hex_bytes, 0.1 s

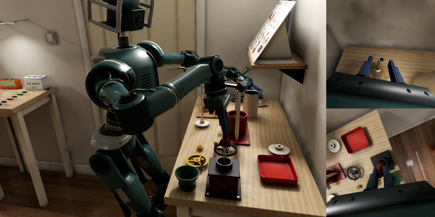R 182 395 758, 23 97 -10, -39 0 -92, 14. L 553 549 1491, 77 53 -37, -43 0 -90, 44. Base. Camera 633, -2 38 92, 100 6 0

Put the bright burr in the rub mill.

88779A7D78167FC7AEFFF80580A81D80C805815F70800800800
